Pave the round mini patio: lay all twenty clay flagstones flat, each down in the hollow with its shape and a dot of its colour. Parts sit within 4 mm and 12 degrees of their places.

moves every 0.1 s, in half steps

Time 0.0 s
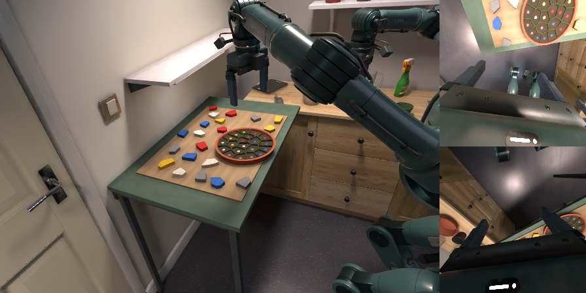C534 R606599464501600501425501433110e676555487 L514580425501600500575500566110e538539355

hold
B501500503
B504501510
B508502521
B513504533
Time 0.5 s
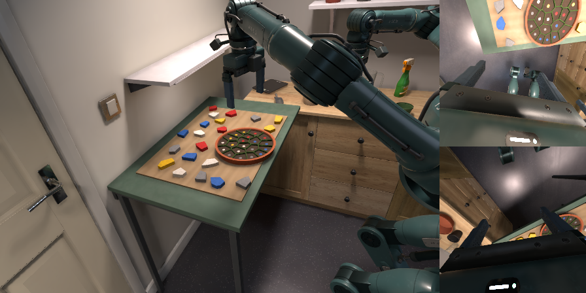C534 R600599464501600501428501430110e672555488 L510579421501600500572500569110e538539353

B517505543
B521507552
B523508560
B526509568
B528509573
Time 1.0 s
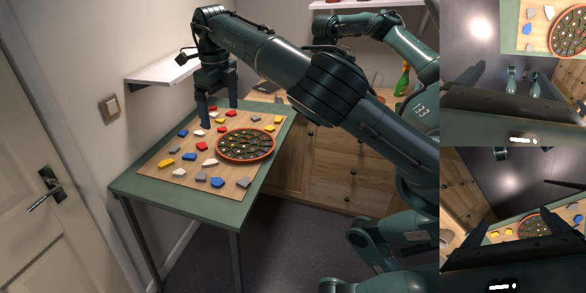C534 R570599457501600501444501417110e638555496 L491580396501600500556500583110e533539337

B530510578
B531510581
B532511583
B532511582
B531511581
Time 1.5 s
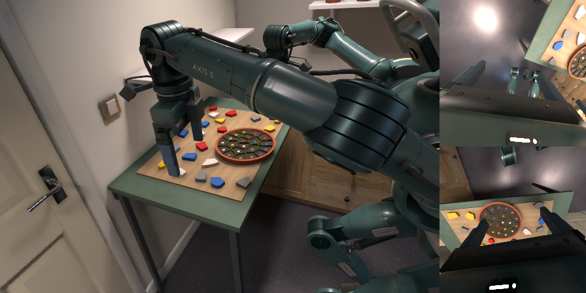C534 R532599438500600501471501404110e586555495 L475580356501600500529500596110e532539312

B530510578
B528510574
B526509568
B523508561
B520506552
